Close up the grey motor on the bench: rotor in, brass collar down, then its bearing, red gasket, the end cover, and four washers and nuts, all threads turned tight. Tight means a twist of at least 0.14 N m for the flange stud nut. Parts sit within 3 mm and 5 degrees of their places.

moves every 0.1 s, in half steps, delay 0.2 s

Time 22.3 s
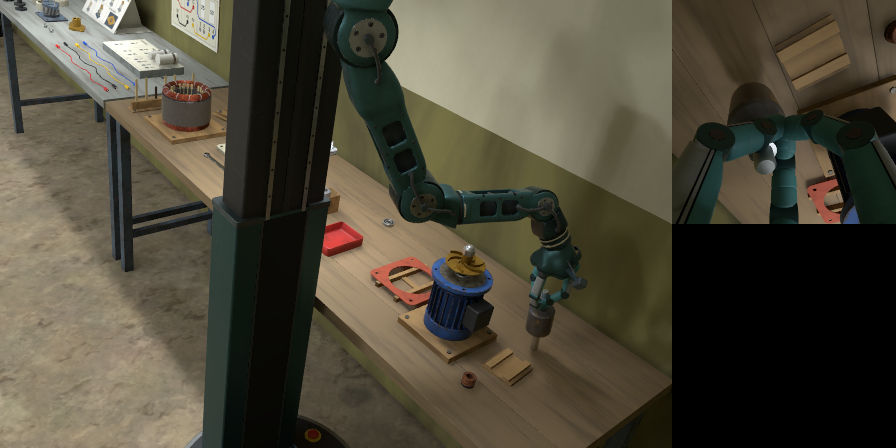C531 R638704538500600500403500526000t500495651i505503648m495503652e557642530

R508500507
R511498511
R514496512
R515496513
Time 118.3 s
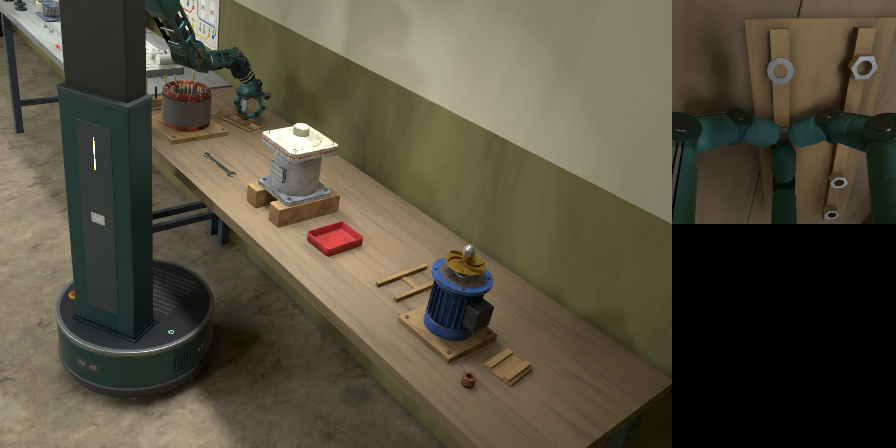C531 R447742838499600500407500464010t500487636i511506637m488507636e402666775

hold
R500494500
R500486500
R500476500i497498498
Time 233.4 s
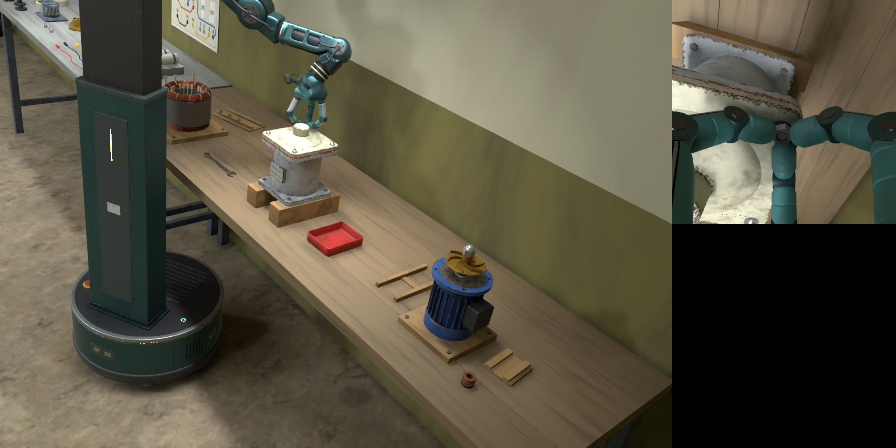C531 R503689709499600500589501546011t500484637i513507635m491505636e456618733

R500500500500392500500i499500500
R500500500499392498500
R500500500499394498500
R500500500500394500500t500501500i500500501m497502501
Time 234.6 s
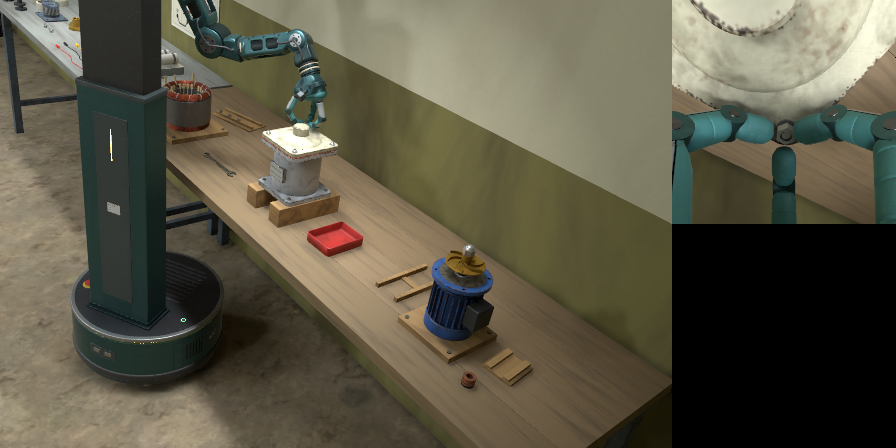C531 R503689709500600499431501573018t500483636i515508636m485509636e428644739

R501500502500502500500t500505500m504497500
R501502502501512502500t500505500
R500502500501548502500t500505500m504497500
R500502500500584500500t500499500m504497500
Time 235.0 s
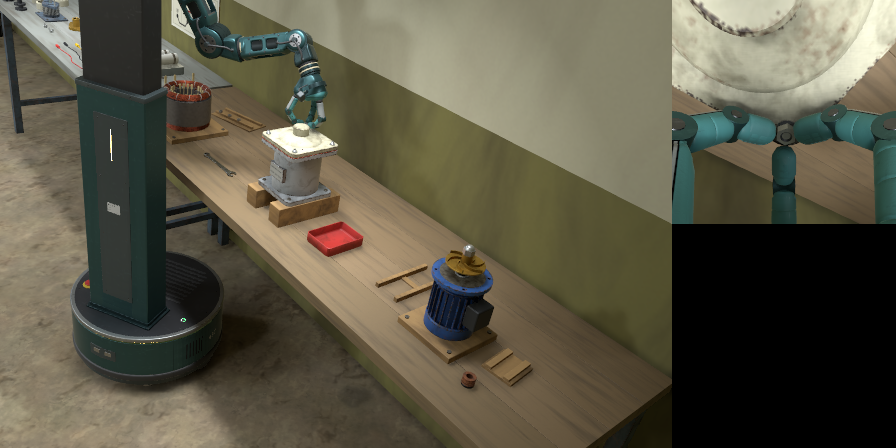C531 R502689710500600499432501573015t500485637i515509636m487508637e428644739

R500502503500600500500m504497500
R500502503500604500500m505497500
R498500501500606500500t500507496i494497496m505497496
R496500501498606501500t500512493i488493492m509494491
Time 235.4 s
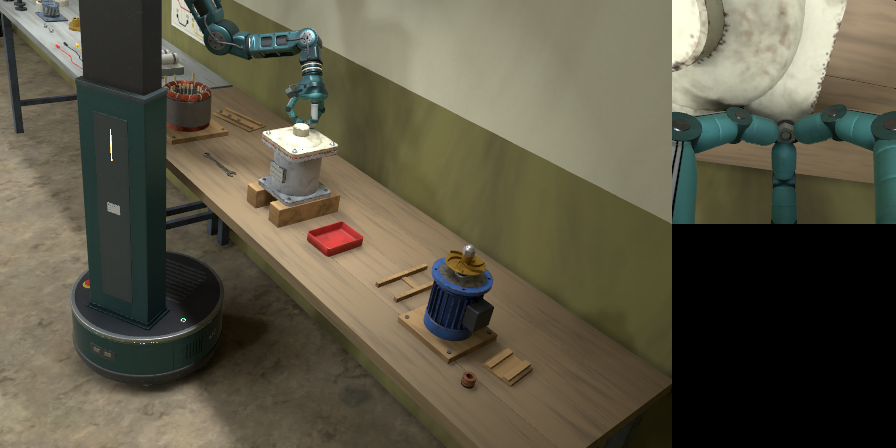C531 R503689710500600500478500597011t500485637i515508637m491505637e435640740

R497502502498606501500t500516490i485491488m513492486
R496502505500604500500
R498502507502604499500t500514491i485491488
R499502508503598500500i485491488
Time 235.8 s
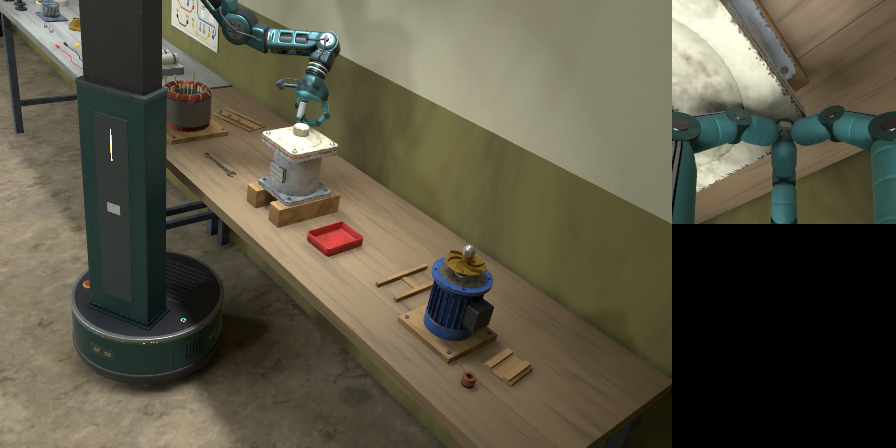C531 R503689709500600499554501584008t500486636i513508636m493504636e448629737

R497502510501562502500i485490488
R499502511501522502500
hold
hold
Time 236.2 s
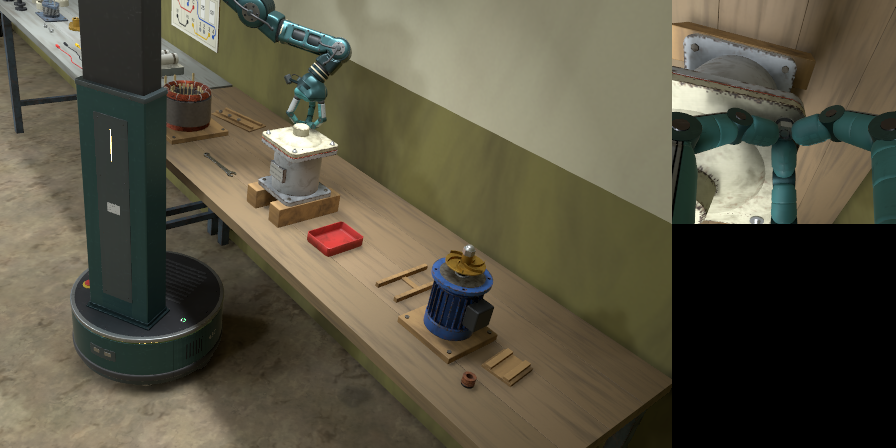C531 R503689708500600499594501534008t500487637i514508636m493504636e458614731

R500502513502496499500t500510493i488492491m509494491
R500502513502488499500t500504498i496497497m503498497
R500502513502452499500t500499500i501500500m499500500
R500502513503414500500t500499500m499501500
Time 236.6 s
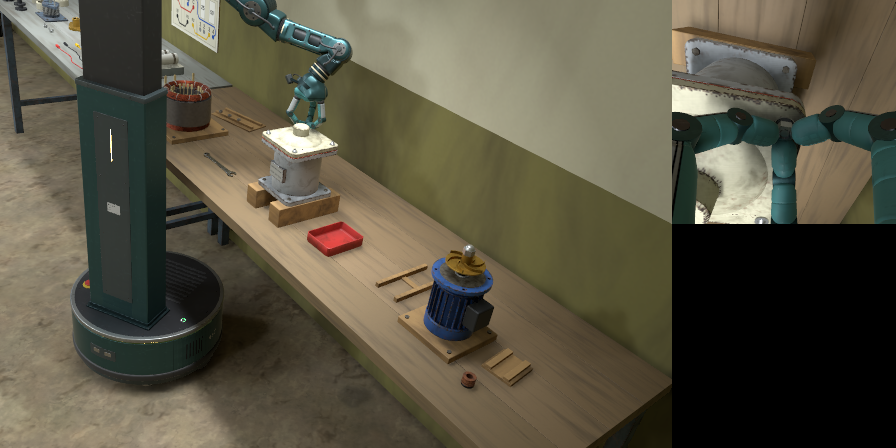C531 R503689708499600499594501533008t500487637i513508636m493504636e458614731

R499502511503396500500t500498500i502501500m498501500
R499502508500392500500t500498499i503502500m498501499
R499502506500392500500t500498499m498501499
R500502503500392500500i501500500
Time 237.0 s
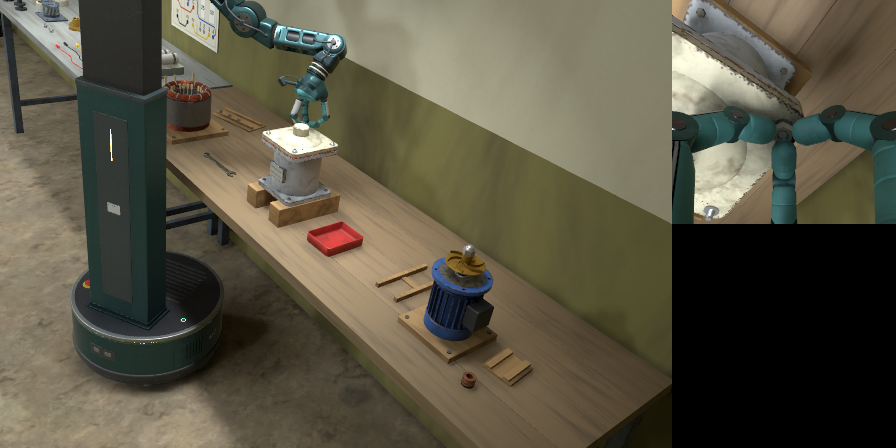C531 R503689709500600500566500575012t500484637i514508636m491505636e450626736

R500500500500392500500i498499500
R500500500500394500500
R499500498499394498500
R499500498499402498500t500501500m496502501
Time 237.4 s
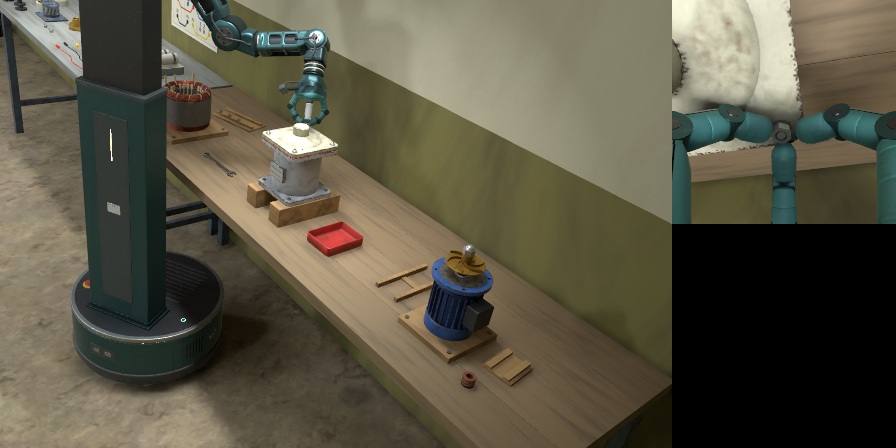C531 R503690710499600500491500600016t500481637i516509636m490506635e437638740

R499498498499440498500
R502498499500478500500
hold
hold
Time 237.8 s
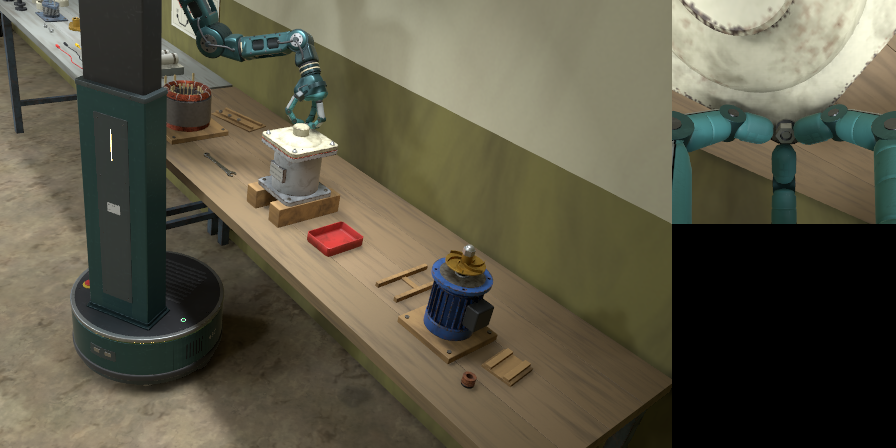C531 R502689710500600499433501574017t500482637i515509636m487507636e428643739

hold
hold
R498502501502544499500
R500502500502580499500
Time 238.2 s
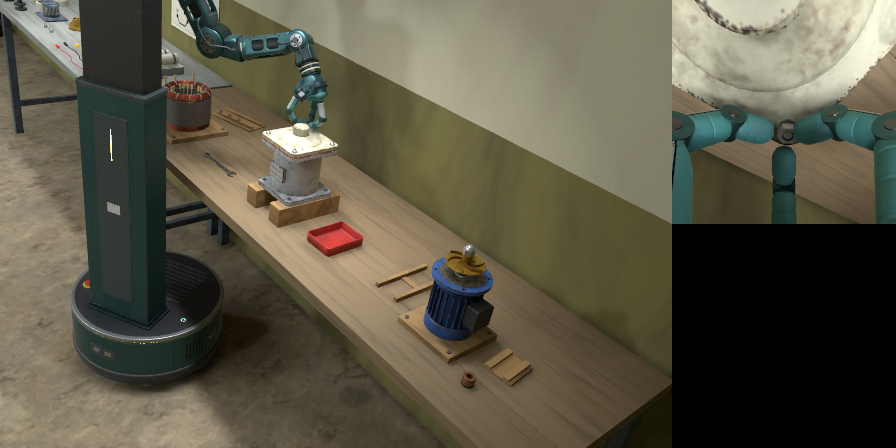C531 R503689710499600499431500572018t500482637i515509636m486508636e428643739

R502500499497560500500
R503500500497522500500
R500500500500504500500
hold
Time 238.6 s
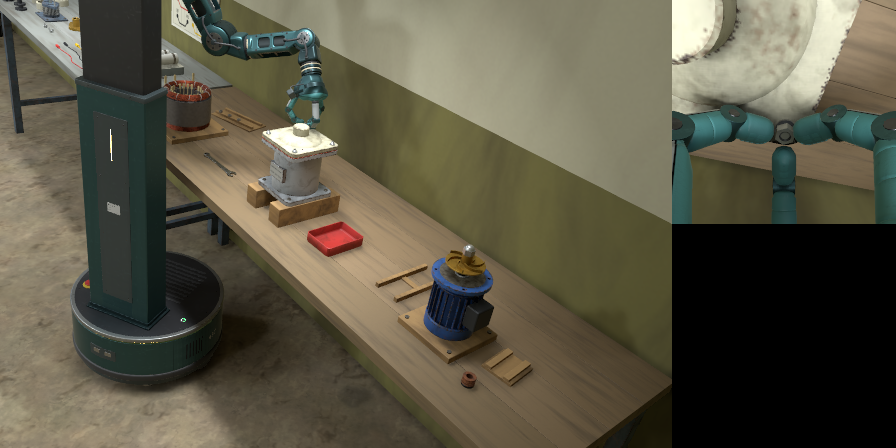C531 R503689709500600499463501593018t500482637i515508636m486508636e432641740

Rt500503500i500500501m502499500
R500500500500502500500t500505500m504498500
R501500502500510500500t500505500m504498500
R501500502500546500500t500502500m504497500
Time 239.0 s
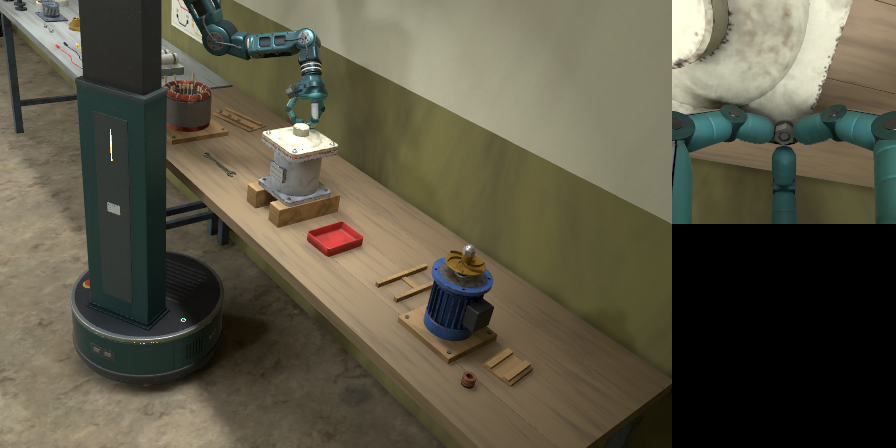C531 R502689709500600499464501593017t500483637i515508636m486508636e432641740

R500502503500584500500t500499500m504497500
R500502503500602500500t500499499i500500499m504497500
R498502501500606500500m505497500
R497500502501606502500t500505497i496497497m503498497
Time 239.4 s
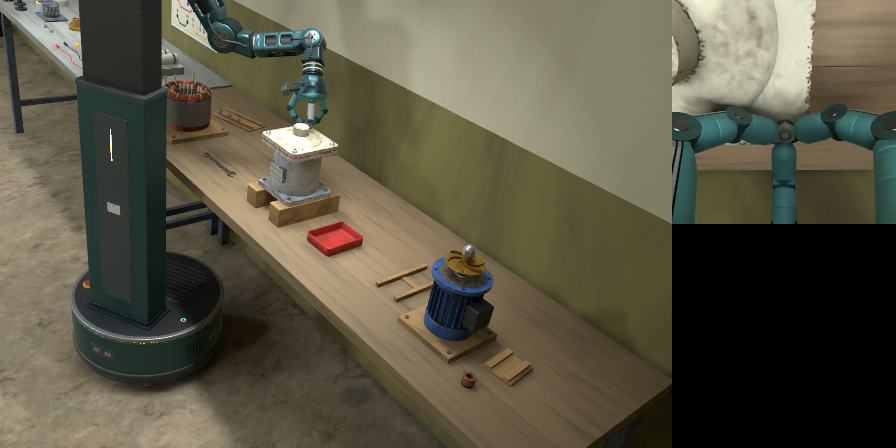C531 R503689709500600500497500600012t500485637i515509637m491505637e438638740

R495500504501604502500t500510494i489494493m508495492
R495502504501604502500t500515490i484491488m513492486
R496502505501598502500t500515490
R498502507501562502500t500514491i485491489m513492487
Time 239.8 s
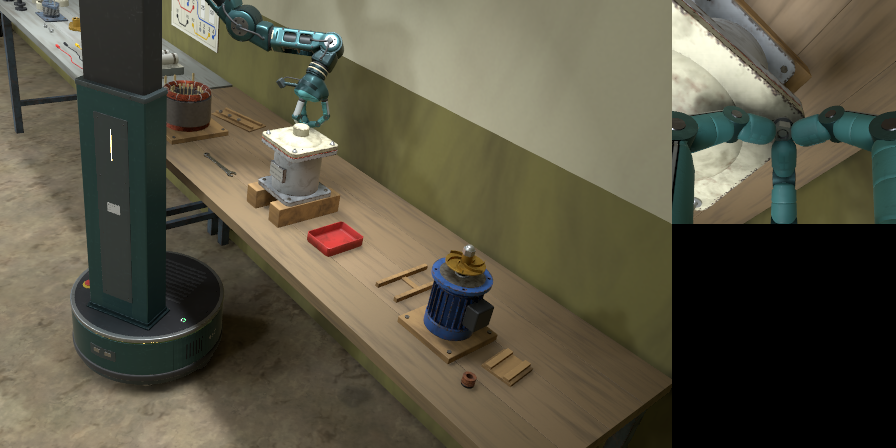C531 R503690709501600499569500573009t500484637i513507635m493504636e451625736

R497500510501524502500
Ri485491488m514492487
hold
Rt500510493i489493491m511493490
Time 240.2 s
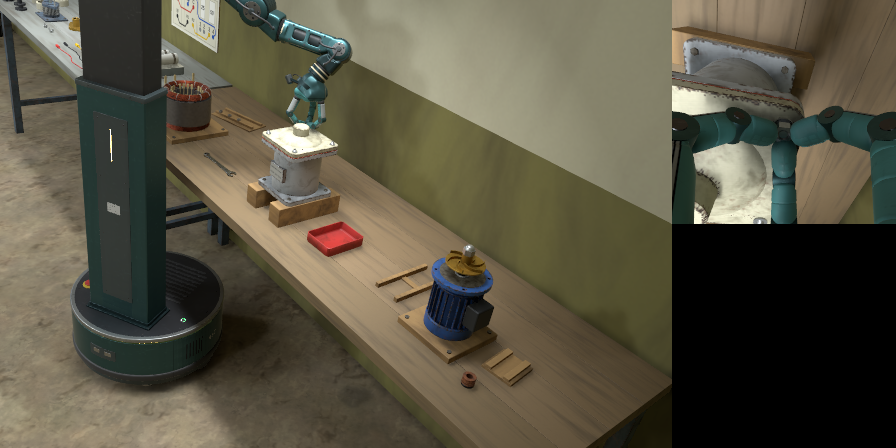C531 R503689708500600499595501533008t500486636i513507635m493504636e458614731

R500502510502496499500t500503498i496497497m504498497
R500502510502486499500t500499500i501500500m499500500
R499502511503450500500t500499500m499501500
R499502508501414502500t500498500i502501500m498501500
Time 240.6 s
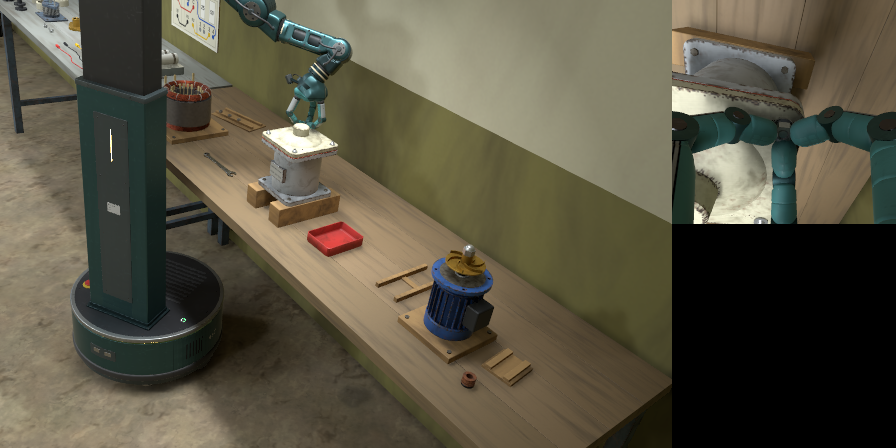C531 R503689708500600499594500534009t500485637i513507635m493504636e458614731

R499502508500398500500t500498499i503502500m498501499
R498502507500392500500i502501500
R497500502500392500500t500499499i500500501
R499500498500394500500i499499500
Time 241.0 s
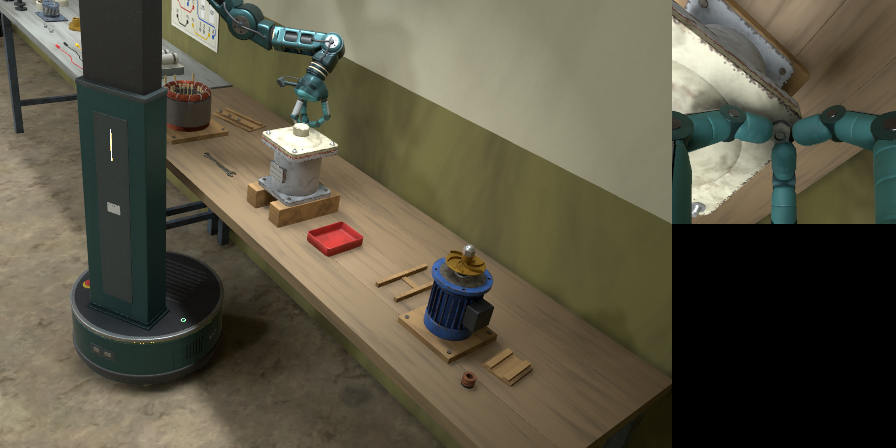C531 R503690710500600500558500582014t500481637i515508635m490506636e450626736

R499500498500394500500
R500500500500394500500t500501500m499501500
R500500500499396498500m496503500
R499500498499404498500t500502501i500500501
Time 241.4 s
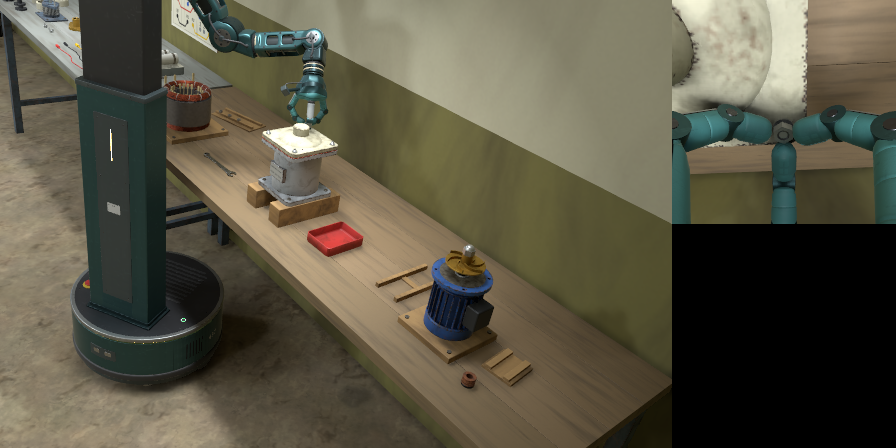C531 R503689710499600500491499600015t500481636i514508636m490506636e437638740

R498500497499438498500
hold
R502502499
hold
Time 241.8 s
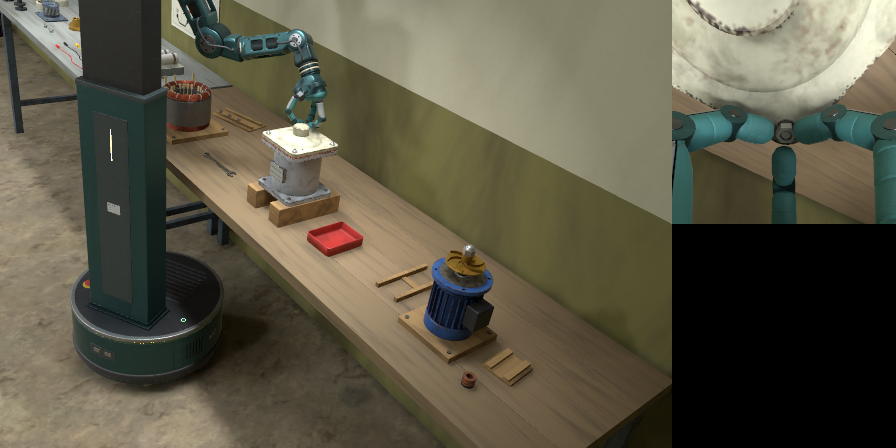C531 R502689709500600499431501573017t500483637i515508637m486508636e428644739

R501500502500508500500i500500499
R498500501500546500500
R498500501500580500500
R502500499500560500500
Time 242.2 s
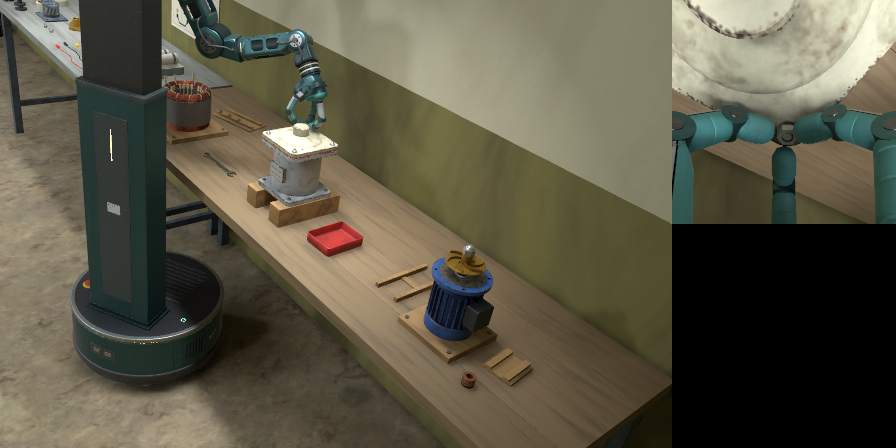C531 R503689709500600500436500577017t500483637i515509636m486508636e428644739

R503500500498522501500
R500500500m500500501
R500500500500500500500i500500501
Rt500503500i501500501m502499501
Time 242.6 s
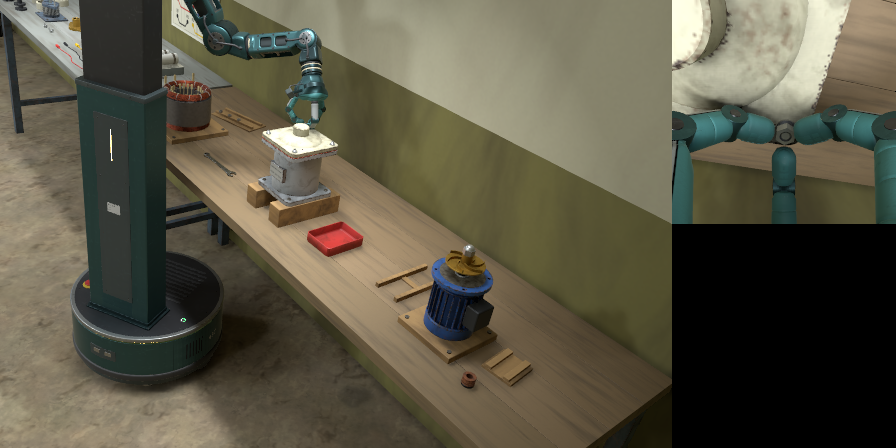C531 R503690709500600499467501594017t500483637i515509636m486508636e433641740

R500500500500502500500t500505500m504497500
R500500500500510500500t500505500m505497500
R500500500500546500500t500500499m505497500
R500502503500584500500t500499499m505497500
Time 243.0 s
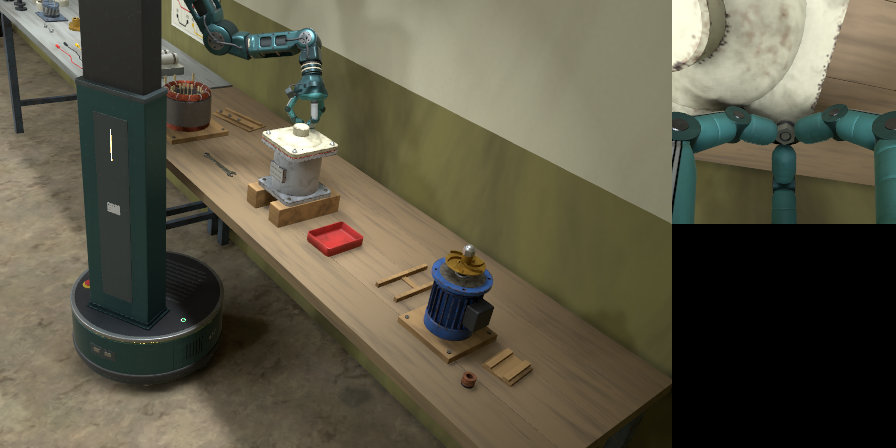C531 R503689709500600499468501595014t500486637i515509637m488507637e433641740

R500500503500600500500m505497500
R498500501500602500500i499500499m501500499
R496500501500604500500t500507496i493496496m505497495
R497500502500604500500t500512492i487493491m511494489
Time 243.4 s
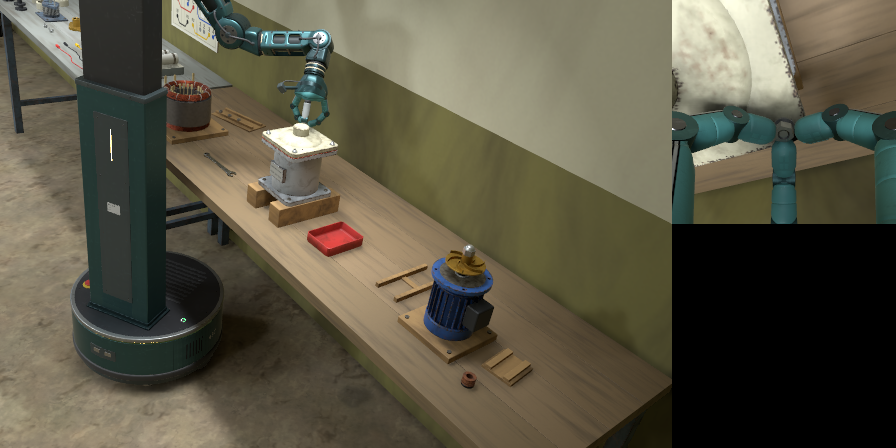C531 R503689709500600499528500596012t500484637i516509637m493504637e441635739

R498500504501604502500t500515490i484491488m515491486
R499500506503596500500i486492489
R500500507500560500500t500513491
R500500507500522500500t500512492
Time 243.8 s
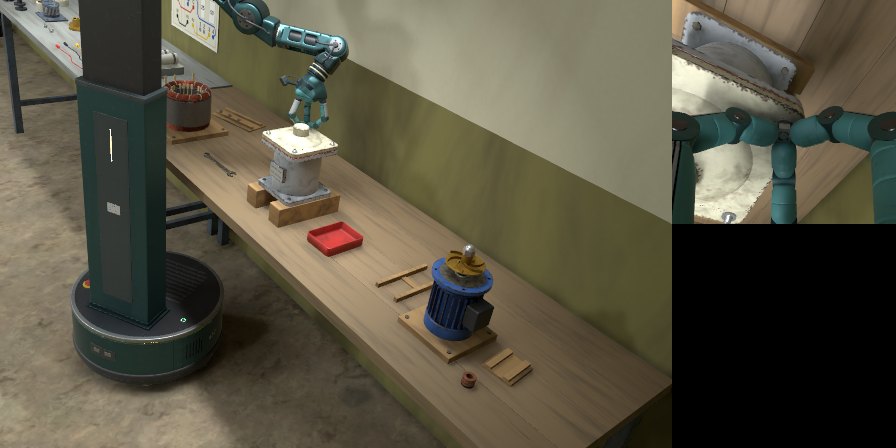C531 R503690708500600499587501549008t500486636i513507635m493504636e454621734

hold
hold
R502500509503496500500t500509494i489494492m511493490
R502500509503488500500t500503498i496498498m504497497
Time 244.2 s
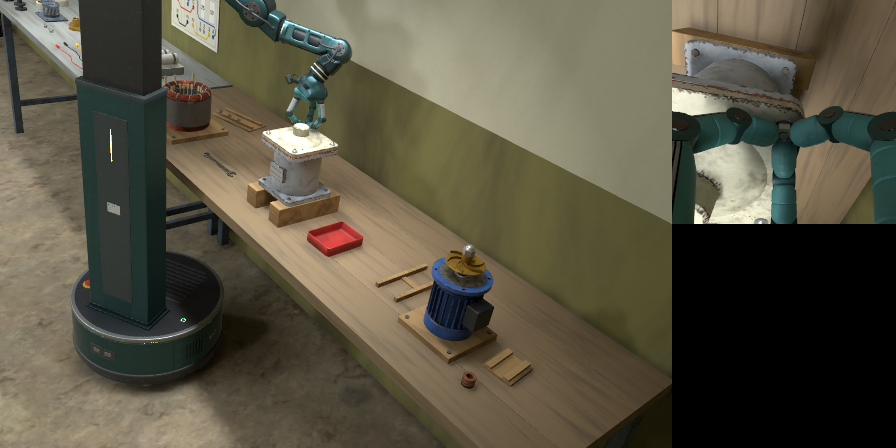C531 R503690708499600498595501533008t500486636i513507635m493504636e458614731

R500500510502452499500t500499500i501500500m499500500
R500500510502414499500t500499500
R499500508500396500500t500499500i502501500m498501500
R498502507500392500500t500498499i503502500m498501499
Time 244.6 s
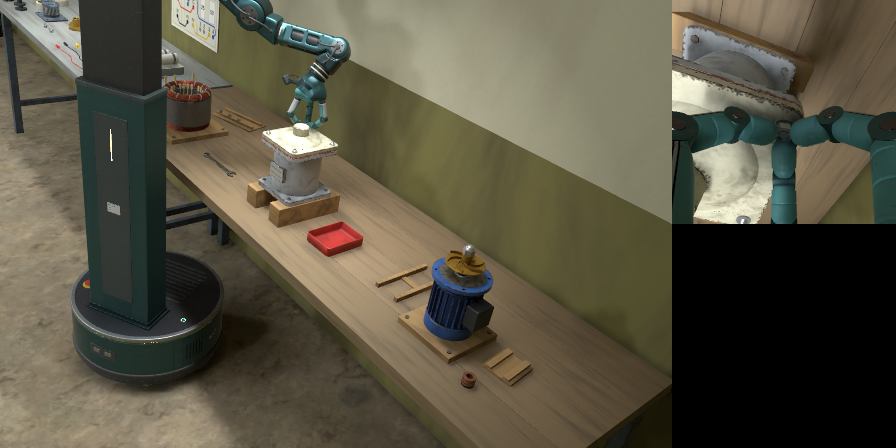C531 R503689709500600499584501554010t500484637i513507635m492505637e456618733

R498502504500392500500i502501500
R500500500500392500500i499500500
R502500499500392500500
R499500498500394500500
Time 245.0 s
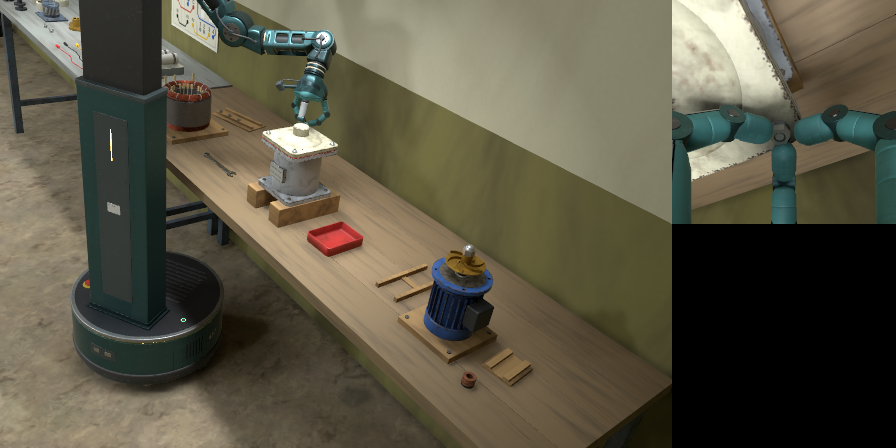C531 R502690710499600500531500595015t500482636i515509635m490506636e443633739

R497500500499396498500t500501500m496502500
R499500498499402498500i500500501
R500500497499438498500
hold
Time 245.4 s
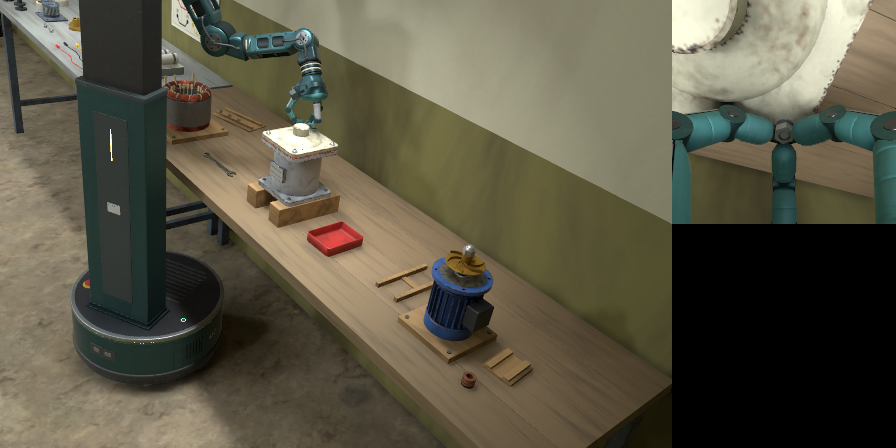C531 R502690710499600500446500584015t500482636i514508635m488507636e431642740

hold
Ri500500499
hold
hold
